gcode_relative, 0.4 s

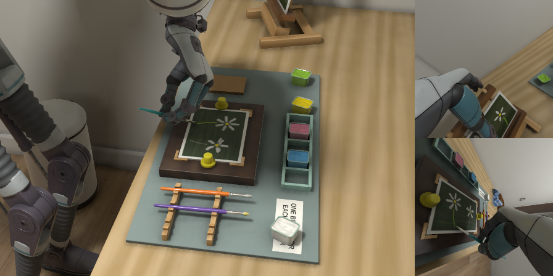R 483 -105 98, -36 -54 -76, 83 -56 0, 2, tips 21 46 153, 34 68 155, 10 68 155. L 636 472 222, 0 0 -100, -100 0 0, 119, tips 21 13 152, 30 -130 154, 6 -130 154. Camera 833 -976 781, -23 74 -63, 96 29 -1

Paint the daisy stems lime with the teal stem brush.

T1 G91 G1 X-0.5 Y-7.5 Z7.8 A0.0 B0.0 C0.0 S0.0
